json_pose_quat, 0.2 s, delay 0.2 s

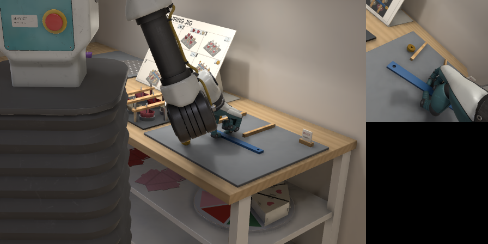R 342 -423 805, 0 0 -100, 65 -76 0, 7, tips 18 31 107, 18 61 108, 7 44 64, -10 41 57, -22 41 52. Base. Camera -1097 -270 1447, 92 -2 -38, -1 -100 1
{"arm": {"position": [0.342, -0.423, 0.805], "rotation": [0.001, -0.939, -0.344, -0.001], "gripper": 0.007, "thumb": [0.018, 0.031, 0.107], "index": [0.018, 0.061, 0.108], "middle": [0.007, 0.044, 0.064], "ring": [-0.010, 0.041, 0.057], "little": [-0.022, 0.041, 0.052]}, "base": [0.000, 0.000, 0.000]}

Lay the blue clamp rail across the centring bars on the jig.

{"arm": {"position": [0.343, -0.423, 0.819], "rotation": [0.001, -0.939, -0.343, 0.000], "gripper": 0.000, "thumb": [0.019, 0.041, 0.101], "index": [0.020, 0.048, 0.102], "middle": [0.007, 0.045, 0.063], "ring": [-0.011, 0.042, 0.057], "little": [-0.021, 0.041, 0.052]}}
